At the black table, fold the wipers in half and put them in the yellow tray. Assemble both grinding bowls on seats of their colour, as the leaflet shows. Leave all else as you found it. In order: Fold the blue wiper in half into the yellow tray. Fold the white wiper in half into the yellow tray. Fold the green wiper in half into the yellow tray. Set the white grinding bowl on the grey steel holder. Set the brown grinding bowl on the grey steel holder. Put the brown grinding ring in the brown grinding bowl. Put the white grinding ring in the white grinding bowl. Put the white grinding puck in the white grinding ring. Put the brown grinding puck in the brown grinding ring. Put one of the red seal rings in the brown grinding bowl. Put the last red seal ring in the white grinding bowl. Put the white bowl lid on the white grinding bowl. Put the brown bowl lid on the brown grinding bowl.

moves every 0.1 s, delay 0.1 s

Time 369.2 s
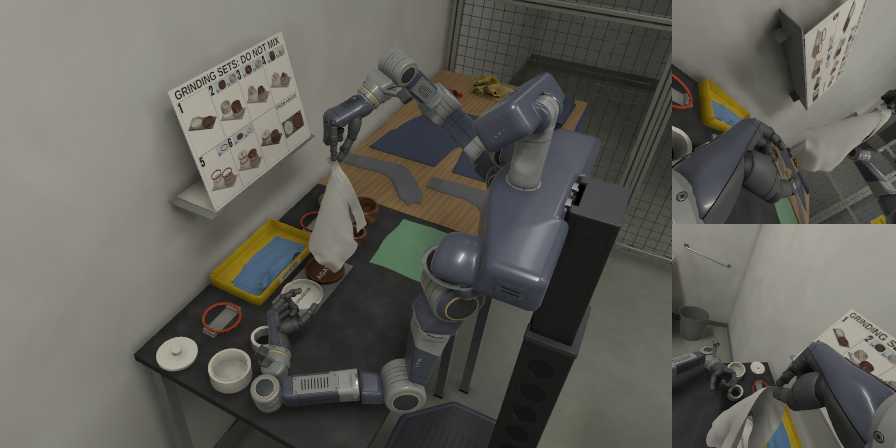C539 R501669519482596477411474463000t515538625i517553626m507545563r490543556l478541551e570674592 L483750484574472561564504424028t515483624i515423626m507456574r490460566l478461559e539766435

R507490493500491500500 L509501504504504493500
R507490493500491500500 L509501505503503493500
R506491493500492500500 L509501505503503493500
R506493494500494500500 L508500504503503494500
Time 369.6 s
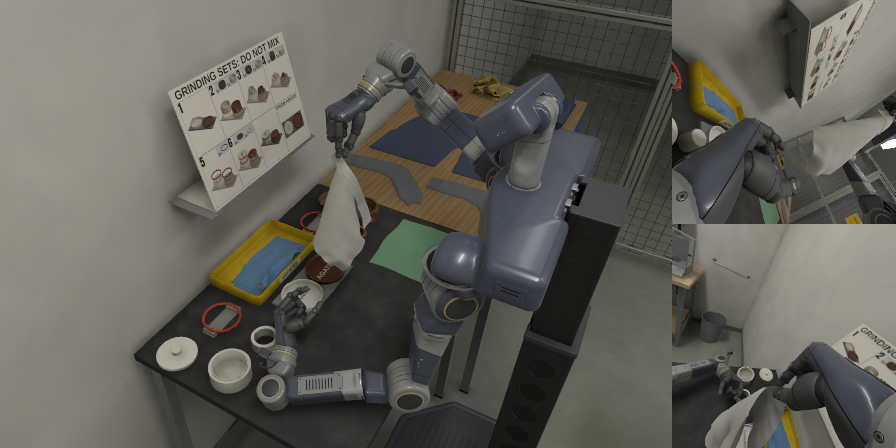C539 R504665516485596475417474451000t515538625i517553626m507545563r490543556l478541551e567674589 L486750486574461555560502420028t515483624i515423626m507456574r490460566l478461559e542767436

R505495495499495500500 L506500502502502496500
R503496497500496500500 L504500502501502497500
R502498499500498500500
L502499500
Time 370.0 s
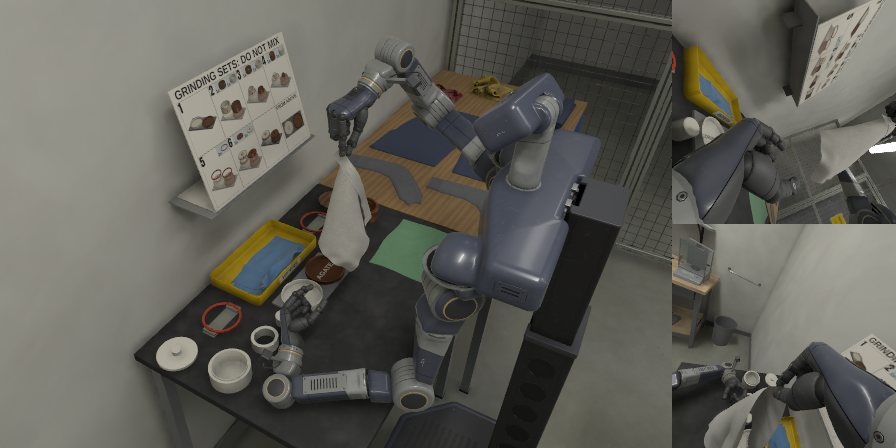C539 R505662514487596473421474444000t515538625i517553626m507545563r490543556l478541551e565674588 L489750487573454551557500418028t515483624i515423626m507456574r490460566l478461559e544768436

hold
hold
hold
hold
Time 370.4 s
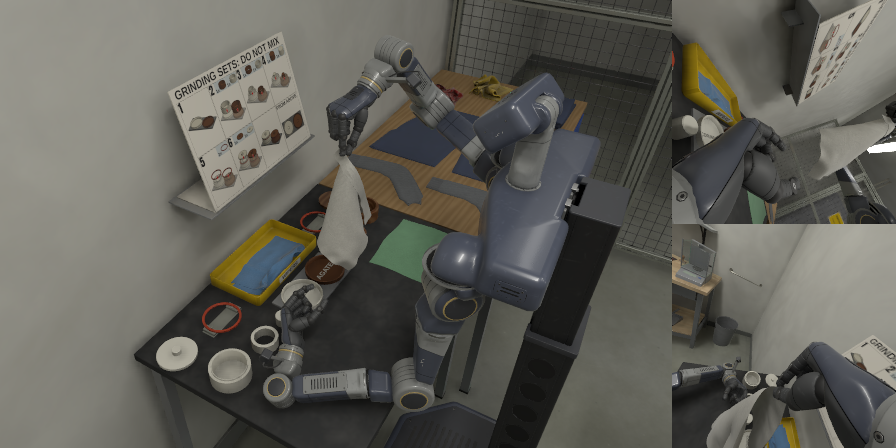C539 R506662514487595473421474444000t515538625i517553626m507545563r490543556l478541551e565674588 L489750487573453550557500418028t515483624i515423626m507456574r490460566l478461559e544768436

hold
hold
hold
hold
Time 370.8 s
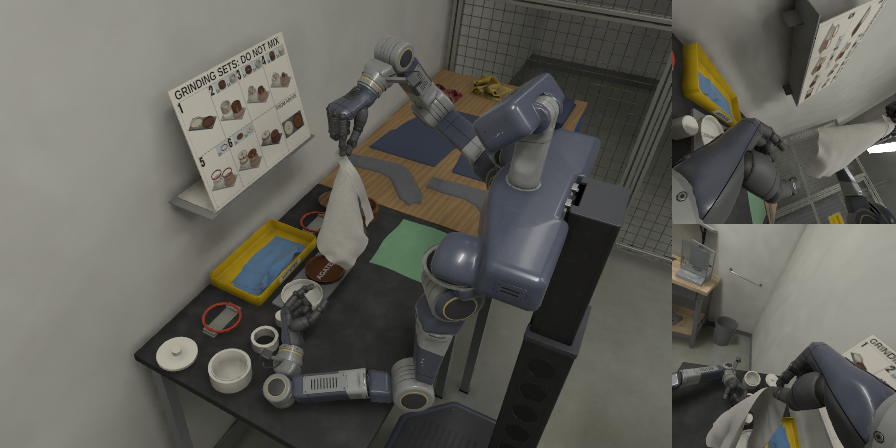C539 R505662514487595473421474444000t515538625i517553626m507545563r490543556l478541551e565674588 L489750487573453551557500418028t515483624i515423626m507456574r490460566l478461559e544768436

hold
hold
hold
hold
